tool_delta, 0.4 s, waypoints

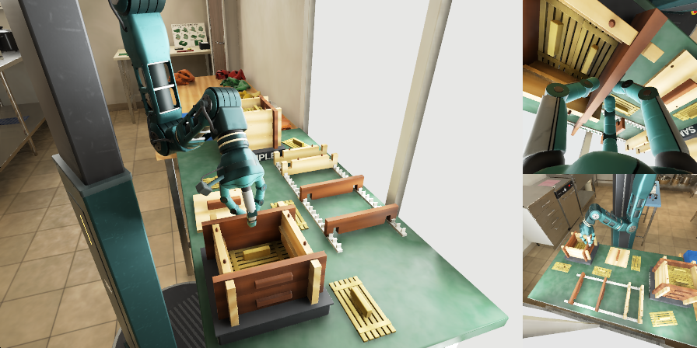R -38 423 556, 11 99 2, -28 1 96, 22, tips 0 -27 153, 11 7 152, -16 9 152. Base. Camera 562, -1 50 86, 100 2 0

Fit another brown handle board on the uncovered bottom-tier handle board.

R477517464500504493506t500500500i507504500m500500501 B500500500
